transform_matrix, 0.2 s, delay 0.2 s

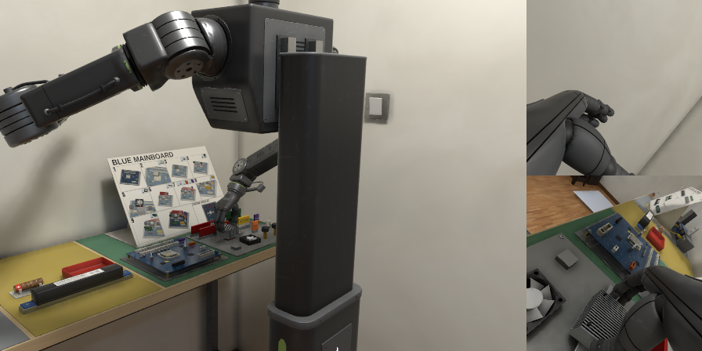R 439 -275 842, 0 1 -100, -2 100 1, 46, tips 13 9 105, 20 69 105, 6 69 105, -8 34 51, -18 33 46. L 583 72 1306, -12 -98 17, -96 7 -27, 81, tips 13 10 103, 18 -89 104, 3 -89 105, -11 -90 102, -24 -88 86. Base. Camera -622 763 1330, 64 -74 -21, -75 -66 2
right matrix: -1.000 -0.024 0.001 0.439 -0.024 1.000 0.007 -0.275 -0.001 0.007 -1.000 0.842; gripper: 0.046; thumb: 0.013 0.009 0.105; index: 0.020 0.069 0.105; middle: 0.006 0.069 0.105; ring: -0.008 0.034 0.051; little: -0.018 0.033 0.046
left matrix: -0.255 -0.959 -0.120 0.583 0.199 0.069 -0.978 0.072 0.946 -0.274 0.173 1.306; gripper: 0.081; thumb: 0.013 0.010 0.103; index: 0.018 -0.089 0.104; middle: 0.003 -0.089 0.105; ring: -0.011 -0.090 0.102; little: -0.024 -0.088 0.086
base: 0.000 0.000 0.000

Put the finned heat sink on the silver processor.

right matrix: -1.000 -0.024 0.001 0.439 -0.024 1.000 0.008 -0.259 -0.001 0.008 -1.000 0.869; gripper: 0.032; thumb: 0.015 0.034 0.100; index: 0.019 0.056 0.103; middle: 0.005 0.056 0.102; ring: -0.008 0.035 0.048; little: -0.018 0.034 0.044
left matrix: -0.256 -0.959 -0.120 0.583 0.200 0.068 -0.977 0.072 0.946 -0.274 0.174 1.306
